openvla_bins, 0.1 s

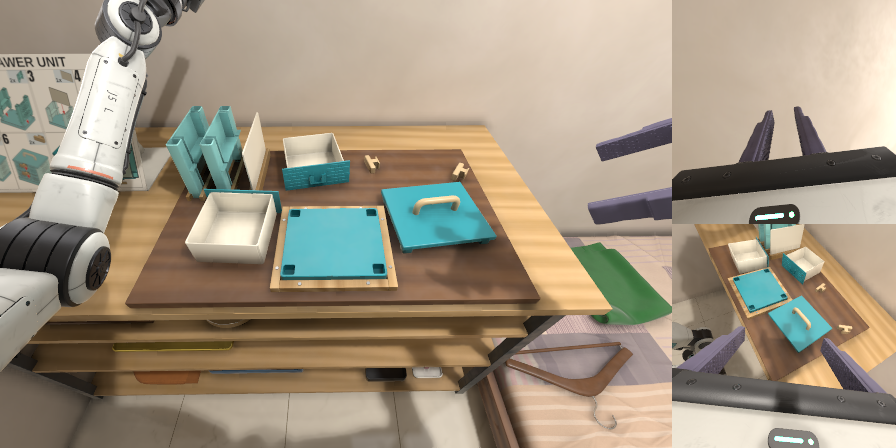R 323 -56 345, -58 18 79, 56 -61 56, 128. L -190 -482 458, 30 -90 32, 63 -7 -78, 34. Base. Camera 483, 0 -67 -74

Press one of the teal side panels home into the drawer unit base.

128 128 128 128 128 128 255 126 134 130 119 120 133 68 128 128 128
